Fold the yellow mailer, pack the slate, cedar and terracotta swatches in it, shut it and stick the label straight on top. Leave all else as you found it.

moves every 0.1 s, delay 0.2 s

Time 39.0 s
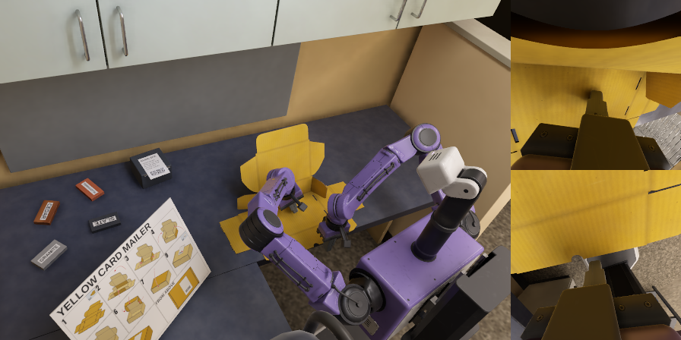C545 R595797460502600497592499540000e655704504 L570796500538590519581457540000e527715415

R496500508
R497499506 L501510497
hold
R497500505500500500500
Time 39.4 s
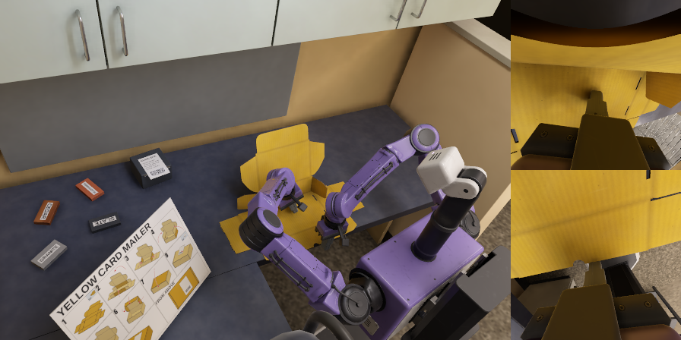C545 R594797462502600497592500540000e656704505 L570796500538590520581457540000e527714415

hold
R497500505
hold
hold
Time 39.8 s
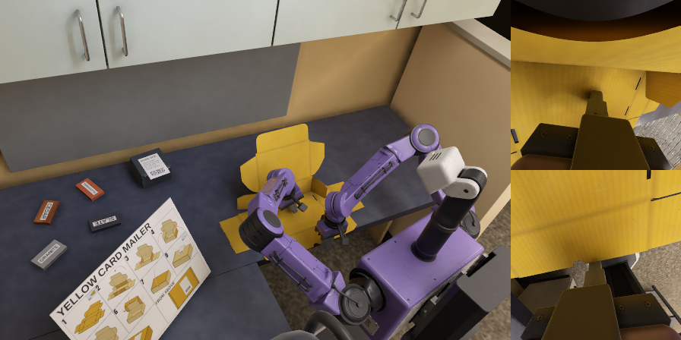C545 R594797462502600496592500540000e656705505 L570796500538590520581457540000e527714415

R497500506
hold
hold
R496500507
R496500508
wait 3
